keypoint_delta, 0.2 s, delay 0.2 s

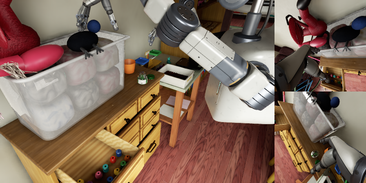R 129 328 949, 0 100 0, -100 0 7, 96, tips 15 -12 123, 24 105 124, 6 106 125, -10 40 66, -22 39 60. L -136 169 666, 0 100 0, 100 0 -7, 96, tips 15 12 123, 21 -106 124, 4 -106 125, -13 -107 122, -28 -104 102. Camera 771, 0 56 83, 100 0 0

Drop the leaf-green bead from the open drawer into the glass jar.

R495509498483500501517500499t500512501i500485501m500487500r500500500l500500501 L500500500
